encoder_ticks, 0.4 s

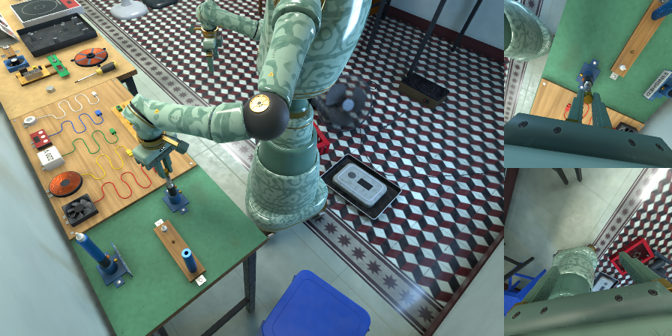R joints 4 -3 -3 108 51 -141 57, 355 -208 873, 0 0 -100, 0 -100 0, 110. L joints 22 72 -34 98 100 -95 -165, 374 475 955, 0 0 -100, 52 86 0, 15. Torso joints 443. Base. Camera 88 982 1625, 5 -62 -78, -100 -8 0
2095,2010,2008,3278,2630,445,2697,110,2301,2869,1662,3159,3183,966,172,15,443,0,0,2048

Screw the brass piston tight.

2094,2010,2008,3278,2630,445,2697,110,2314,2874,1642,3158,3187,977,553,25,443,0,0,2048
